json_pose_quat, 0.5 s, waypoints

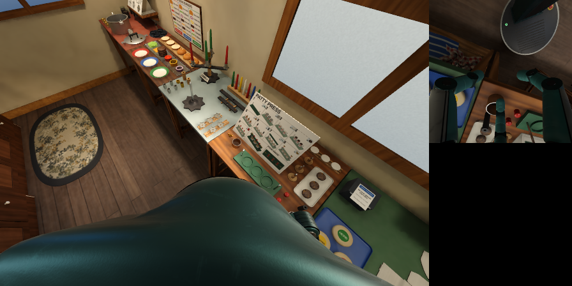R 97 -312 86, 0 0 -100, 76 65 0, 70, tips 0 -43 152, 37 22 153, -37 22 153. Base. Camera 93 12 838, 51 9 -86, 17 -99 0
{"arm": {"position": [0.097, -0.312, 0.086], "rotation": [0.000, -0.417, -0.909, -0.001], "gripper": 0.070, "thumb": [0.000, -0.043, 0.152], "index": [0.037, 0.022, 0.153], "middle": [-0.037, 0.022, 0.153]}, "base": [0.000, 0.000, 0.000]}

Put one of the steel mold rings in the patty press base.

{"arm": {"position": [0.099, -0.313, 0.086], "rotation": [0.001, -0.421, -0.907, 0.000], "thumb": [0.000, -0.043, 0.153], "index": [0.038, 0.021, 0.153], "middle": [-0.038, 0.021, 0.153]}, "base": [0.091, -0.011, -0.259]}
